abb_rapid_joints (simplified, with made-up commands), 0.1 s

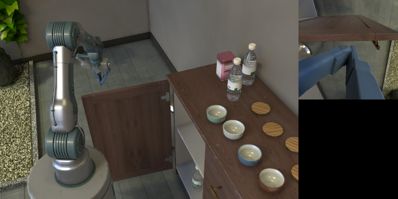R joints -59 28 102 -1 44 1, 321 480 902, 5 7 -100, -86 52 -1, 0. Torso joints 101. Camera 0 -983 1957, 29 72 -63, 90 -42 -7
MoveAbsJ [-59.0,28.3,102.5,-0.6,44.0,0.5], v10, fine, tool0;
g_MoveTo 0.0;
Set_torso [100.6];

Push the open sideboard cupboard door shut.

MoveAbsJ [-61.7,33.7,97.4,-0.3,43.1,0.1], v300, fine, tool0;
g_MoveTo 0.4;
